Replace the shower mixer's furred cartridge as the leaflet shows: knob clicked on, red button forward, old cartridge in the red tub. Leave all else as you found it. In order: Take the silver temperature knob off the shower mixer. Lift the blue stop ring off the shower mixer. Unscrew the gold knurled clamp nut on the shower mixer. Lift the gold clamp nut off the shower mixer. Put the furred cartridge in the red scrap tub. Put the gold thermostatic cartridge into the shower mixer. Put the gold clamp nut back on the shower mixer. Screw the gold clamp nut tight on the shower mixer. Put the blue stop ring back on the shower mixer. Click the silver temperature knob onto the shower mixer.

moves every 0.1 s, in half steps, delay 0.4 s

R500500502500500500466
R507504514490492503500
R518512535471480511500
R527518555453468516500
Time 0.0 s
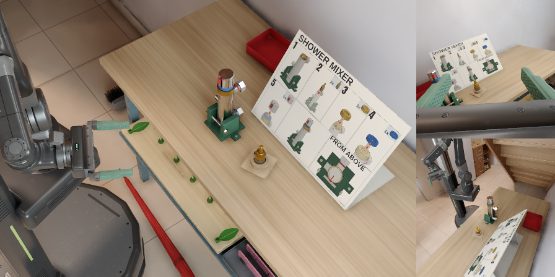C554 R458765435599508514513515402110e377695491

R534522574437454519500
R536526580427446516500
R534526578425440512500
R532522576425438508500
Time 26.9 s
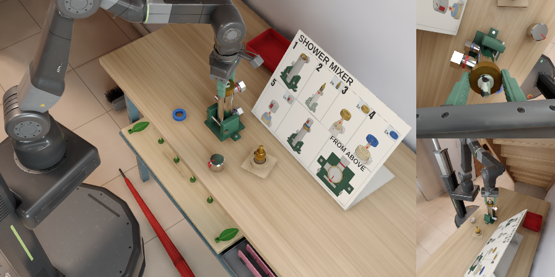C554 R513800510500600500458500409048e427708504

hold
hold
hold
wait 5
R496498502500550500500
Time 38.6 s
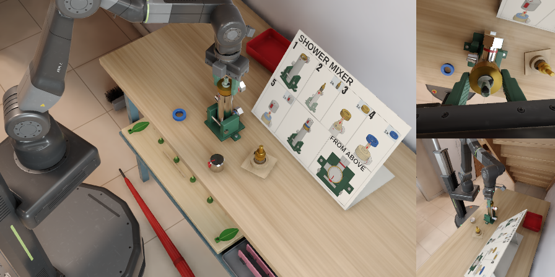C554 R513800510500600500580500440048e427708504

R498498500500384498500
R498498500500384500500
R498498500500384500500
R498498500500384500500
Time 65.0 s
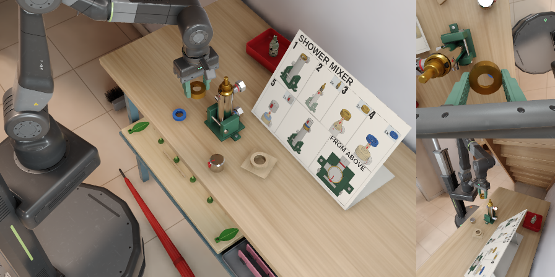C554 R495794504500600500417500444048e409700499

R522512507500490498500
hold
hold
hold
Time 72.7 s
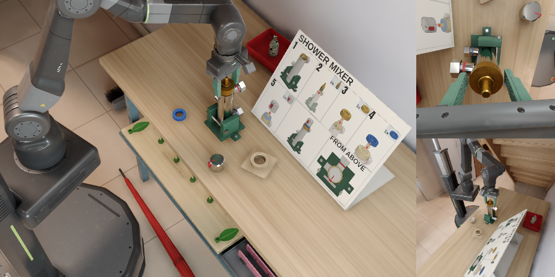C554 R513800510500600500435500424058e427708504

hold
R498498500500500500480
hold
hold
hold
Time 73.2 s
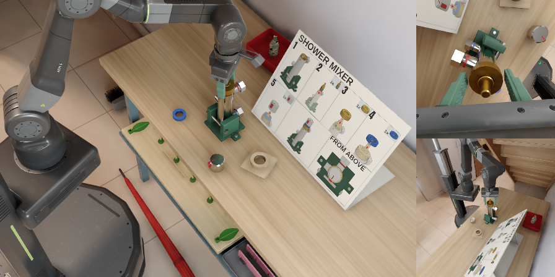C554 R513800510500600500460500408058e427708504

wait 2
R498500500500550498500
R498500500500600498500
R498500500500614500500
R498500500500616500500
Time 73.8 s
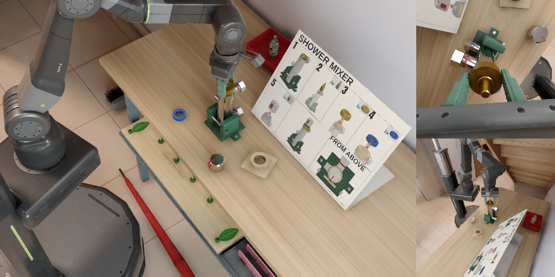C554 R513800510499600500460500408048e427708504

R498500502500616500500
R498500502500616500500
R498500502500616500500
R498500502500616500500
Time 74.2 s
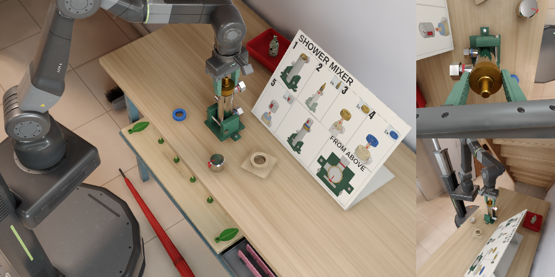C554 R513800510500600500416500446048e427708504

R498500502500618500500
R498500500500618500500
R500500500500616500500
R500500500500616500500
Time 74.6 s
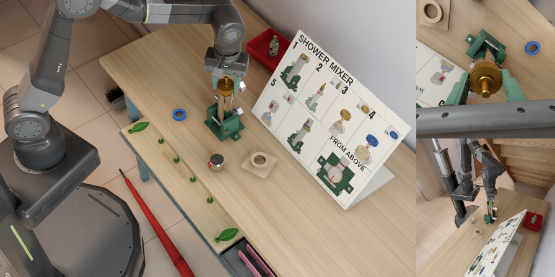C554 R513801510500600500405500533048e427708504

R500500500500616500500
R500500500500616500500
R500500500500616500500
R500500500500616500500
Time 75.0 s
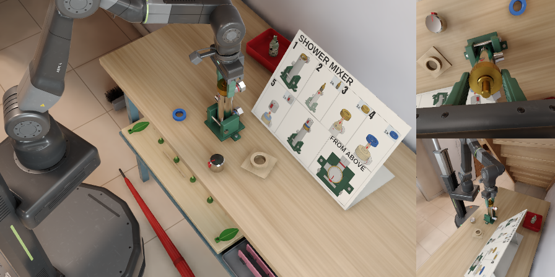C554 R513801510500600500467500594048e427708504

R500500500500616500500
R498500500500616500500
R498500500500618500500
R498500500500618500500
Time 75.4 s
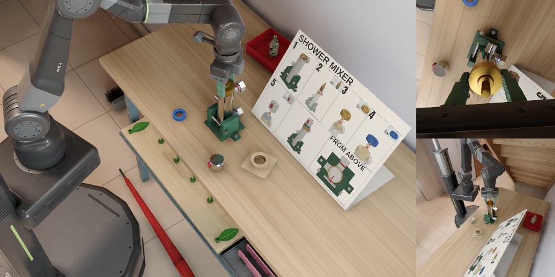C554 R513801510500600500553500585048e427708504

R498500500500616500500
R498500500500608500500
R498500500500566500500
R498500500500522500500
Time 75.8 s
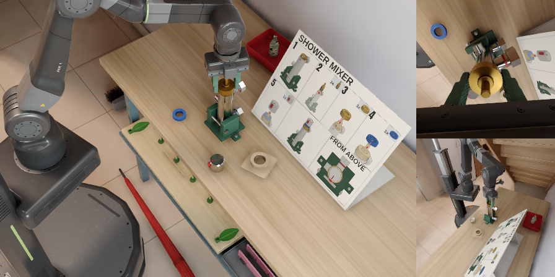C554 R513801510500600500599500511048e427708504

hold
hold
R498500500500500500510
R498500500500500500509
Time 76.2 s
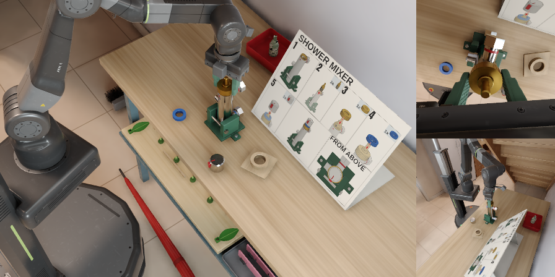C554 R513801510500600500581500442048e427708504

hold
hold
hold
hold
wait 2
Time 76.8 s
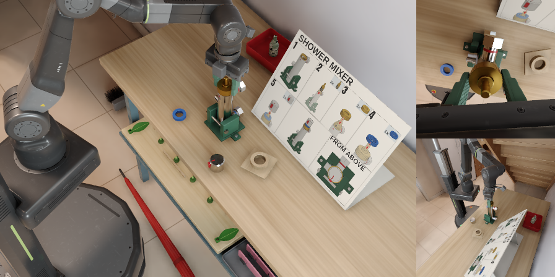C554 R513801510500600500580500440054e427708504

R498496500500450500500
R498498500500400500500
R496498500502386500500
R496498500502384500500
R498498500500384498500
R498498500500384498500
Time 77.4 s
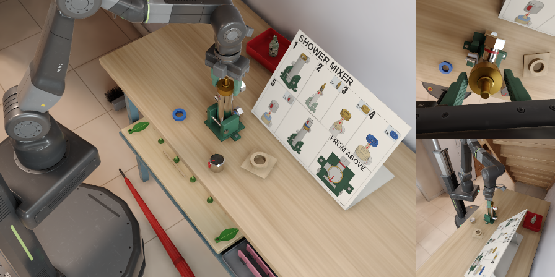C554 R513801510500600500589500454057e427708504

R496498500500384500500
R498498498500384500500
R498500500500384500500
R496500500498384500500
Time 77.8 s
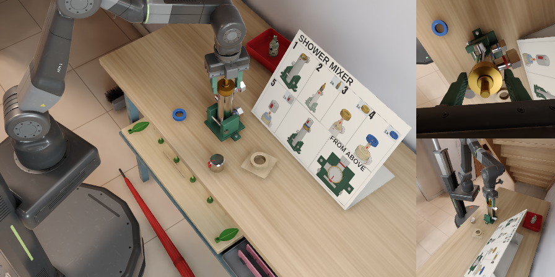C554 R513801510500600500592500540057e427708504

R496498500498382500500
R498496500500382500500
R498498500500384500500
R498500500500384500500
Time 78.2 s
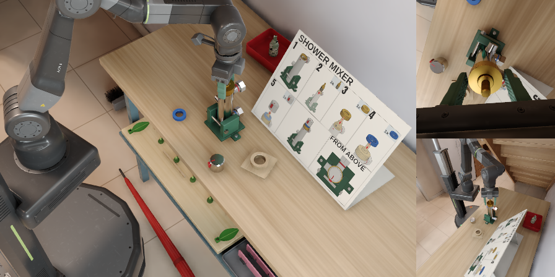C554 R513801510500600500526500597057e427708504

R498498500500384500500
R498498500500384500500
R496498500500384500500
R496498500500384500500
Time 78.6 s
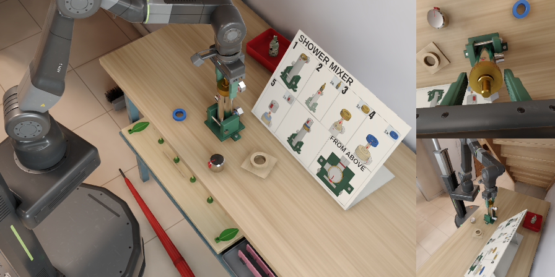C554 R513801510500600500440500580057e427708504

R498498500500384498500
R498498500500384498500
R498498500500384500500
R498498500500392500500
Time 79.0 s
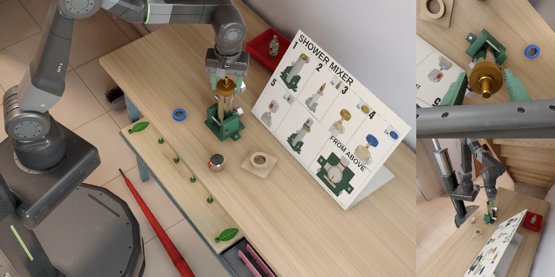C554 R513801510499600500400499503057e427708504

R498498500500434500500
R496498500500478500500
hold
hold
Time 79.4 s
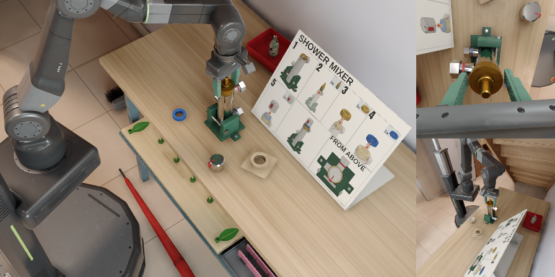C554 R513801510500600500435500424057e427708504

R498498500500500500481
hold
hold
hold
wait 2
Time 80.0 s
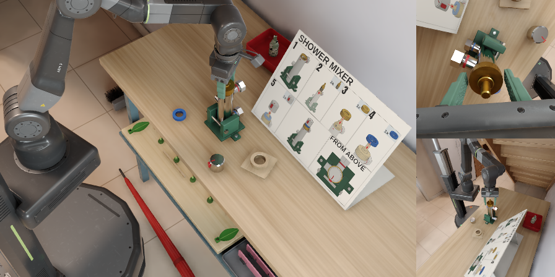C554 R513801510500600500461500408057e427708504

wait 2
R498498500500550498500
R498498500500600498500
R498498500500616500500
R498498502500616500500
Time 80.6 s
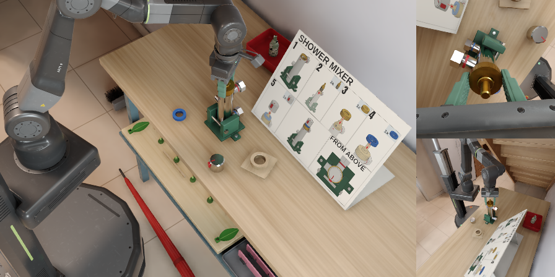C554 R513801510499600500461499408048e428708504

R498498502500616500500
R498498502500616500500
R498498502500616500500
R498498502500616500500
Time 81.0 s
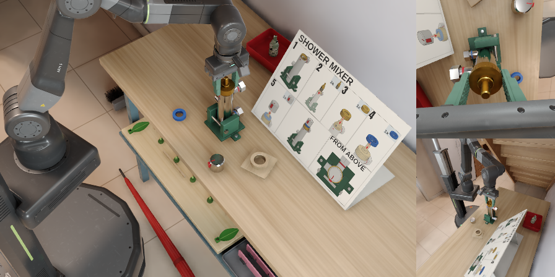C554 R513801510500600500410500457048e427708504

R498498502500616500500
R500498502500618500500
R500498500500618500500
R500498500500616498500
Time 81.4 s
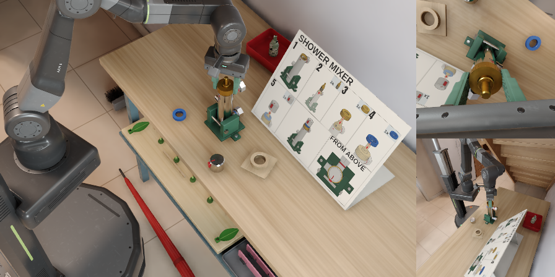C554 R513801510500600500410500543048e427708504

R500498500500616498500
R500498500500616500500
R500498500500616500500
R500498500500616498500
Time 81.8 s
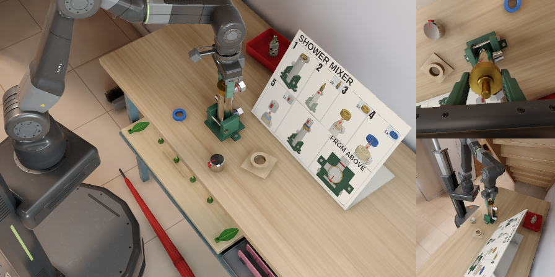C554 R513801510499600500478500598048e427708504

R500498500498616498500
R500498500498616500500
R498498500500618500500
R498498500500618500500
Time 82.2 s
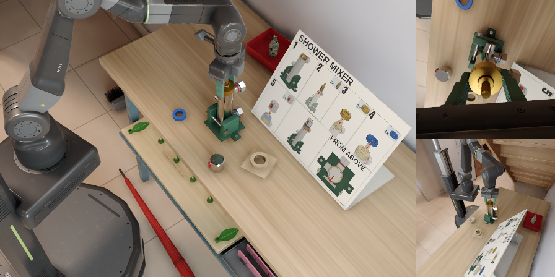C554 R513801510499600500562500578048e427708504

R498498500500616500500
R498498500500608500500
R498498500500566500500
R498498500500522500500
